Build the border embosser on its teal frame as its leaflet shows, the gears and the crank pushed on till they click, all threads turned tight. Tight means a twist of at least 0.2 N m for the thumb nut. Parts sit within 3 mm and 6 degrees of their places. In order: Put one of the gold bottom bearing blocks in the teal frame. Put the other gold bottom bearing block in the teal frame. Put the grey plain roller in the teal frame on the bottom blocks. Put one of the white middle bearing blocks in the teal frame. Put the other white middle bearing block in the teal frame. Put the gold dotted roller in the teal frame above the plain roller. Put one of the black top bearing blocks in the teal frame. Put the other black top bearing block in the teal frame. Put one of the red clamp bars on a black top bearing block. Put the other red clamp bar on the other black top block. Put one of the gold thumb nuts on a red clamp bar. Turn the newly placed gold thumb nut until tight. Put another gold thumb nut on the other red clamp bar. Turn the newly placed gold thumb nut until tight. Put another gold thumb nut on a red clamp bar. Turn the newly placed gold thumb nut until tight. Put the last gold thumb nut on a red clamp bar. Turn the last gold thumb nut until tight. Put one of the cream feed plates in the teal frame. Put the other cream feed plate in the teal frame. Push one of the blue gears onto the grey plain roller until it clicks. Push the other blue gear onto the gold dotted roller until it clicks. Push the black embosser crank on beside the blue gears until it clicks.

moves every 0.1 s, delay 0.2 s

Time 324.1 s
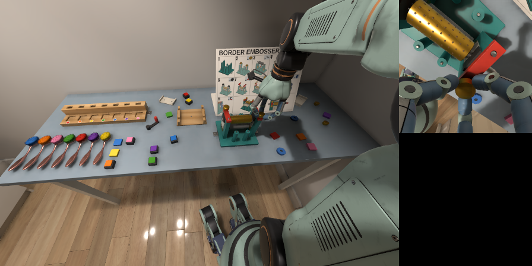C552 R560589343498600497600502500019t500482646i515509646m484508646e545505261

R500499500499559499500
R500500501500559499500
R500500501500559498500
R500499500499558498500
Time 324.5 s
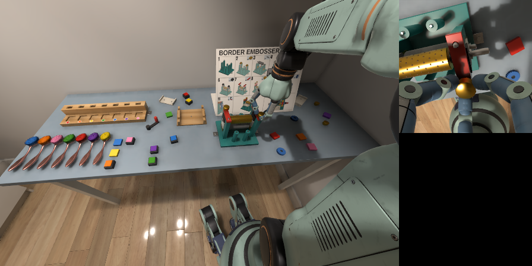C552 R560589343498600498554499416019t500483646i516509646m485509646e545505261

R500499500499545499500
R500499500500522500500
R500499500500506500500
hold
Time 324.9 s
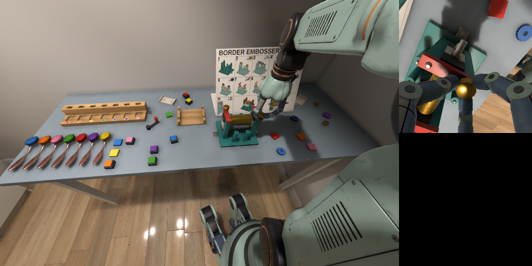C552 R560589343498600498504498400019t500483646i516509646m485509646e545505261

hold
Rt500506497i492496496m508495496
Rt500499500i499500500m501500500
Rt500498500i502501500m498501500
Rt500496500i503502500m496502500
Ri503502500
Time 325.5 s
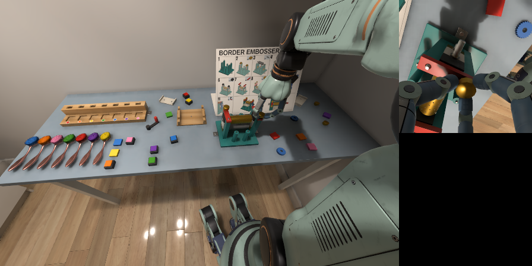C552 R560589343498600498504498400023t500481646i517510646m484510647e545505261

hold
Rt500498500i502501500m497502500
Rm498501500
R500501500500487500500t500498501i501501500
R500501500500463501500
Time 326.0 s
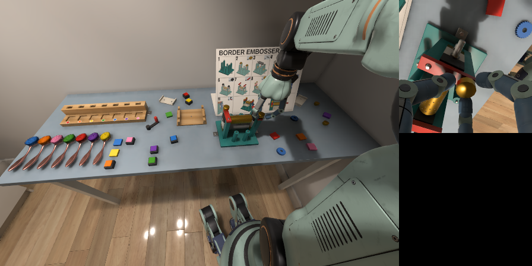C552 R560589343498600498504498400030t500477646i520511646m480512647e545505261

R500500500501447501500
R500500500501442502500
R500500500501441502500
R500500500501441501500
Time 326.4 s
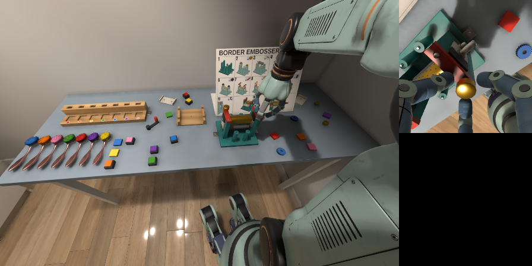C552 R560589343499600498558499419032t500476647i521512646m479512647e545505261

R500500500501441501500
R500500500500441502500
R500500500500442502500
R500500500501441501500
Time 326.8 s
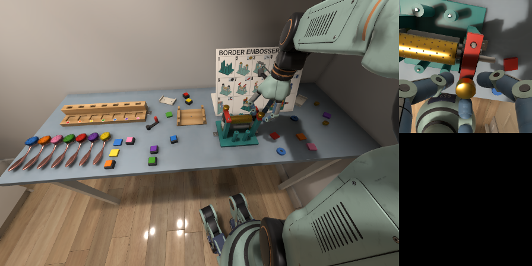C552 R560589343499600498600501495032t500476647i521512646m479512647e545505261

R500500500501441501500
R500500500501441502500
R500500500501441502500
R500500500501440501500
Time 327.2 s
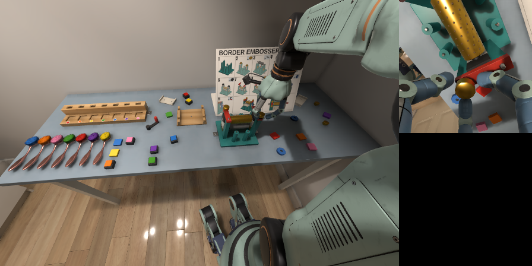C552 R560589343499600498559502581032t500476647i521512646m479512647e545505261

R500500500500440501500
R500500500500441501500
R500500500501441502500
R500500500501441502500
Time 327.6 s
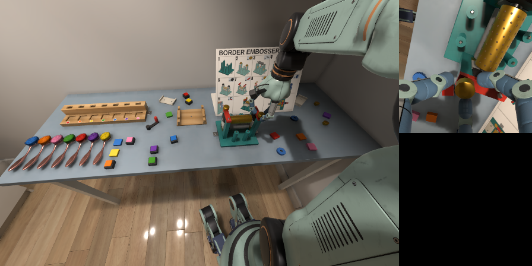C552 R560589343499600498474502596032t500476647i521512646m479512647e545505261

R500500500501442501500
R500500500501441501500
R500500500500441501500
R500500500500441501500
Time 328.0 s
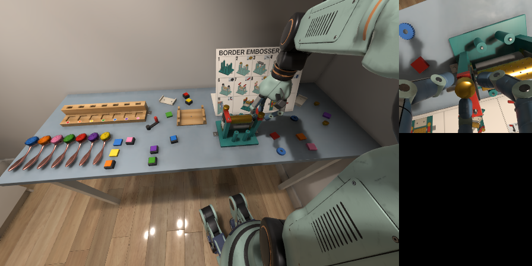C552 R560589343498600498408499539032t500476647i521512646m479512647e545505261

R500500500501441501500
R500500500501441502500
R500500500501442502500
R500500500501441501500
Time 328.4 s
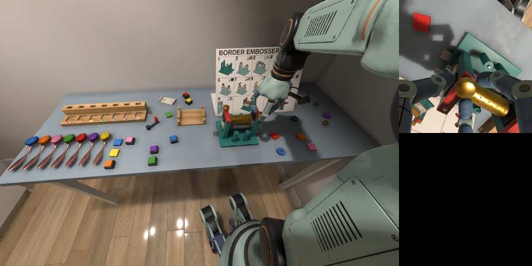C552 R560589343498600498407498464032t500476647i521512646m479512647e545505261

R500500500501454501500t500505500i496498500m505497500
R500500500500478501500
Rt500506500i496498500
Rt500505500i496497500m505497500
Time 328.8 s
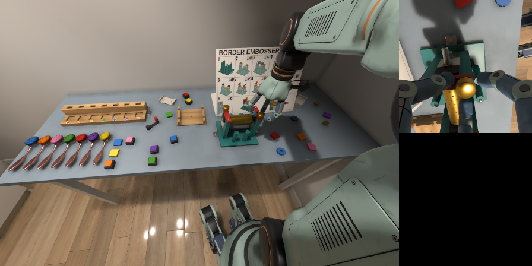C552 R560589343498600497457497410026t500479647i519511647m482510647e545505261

Rt500505500i496497500m505497500
Rt500503498i497498498m504498498
Rt500508496i491495495m510494494
Rt500513493i485491491m516491490
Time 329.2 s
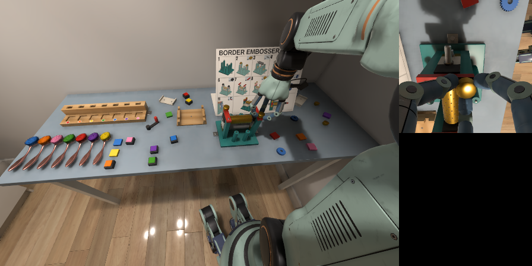C552 R560589343498600497457497410021t500482648i517510647m484509648e545505261

R500500500500513499500i484491491m516491490
R500499500500537499500t500513494
R500499500500553499500
R500499500499559498500
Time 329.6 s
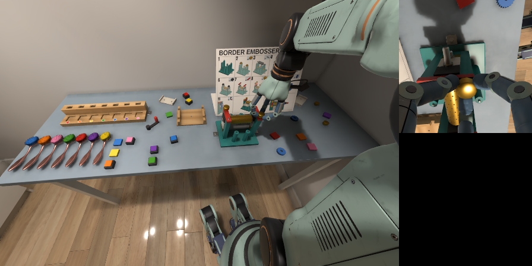C552 R560589343498600498428497431019t500483646i517509646m486509646e545505261

R500499500499560498500
R500499499499559499500
R500499499499559499500
R500499500499559499500
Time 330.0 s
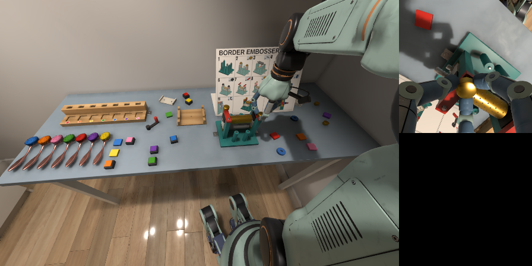C552 R560589343498600498400498501019t500483646i517509646m486509646e545505261

R499499500499559499500
R499499500499560499500m514491492
R499499500499559498500
R499499500499559498500
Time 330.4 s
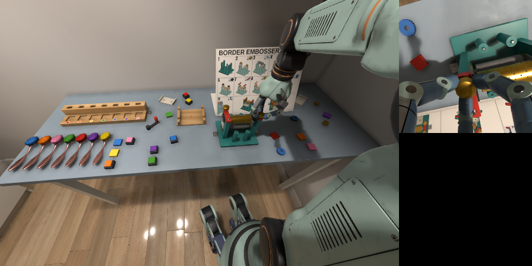C552 R560589343498600498438501579019t500482647i516508646m486508646e545505261

R499499500500558499500
R499499500500559499500
R499499500499560499500i484493492m514491492
R499499501499560499500
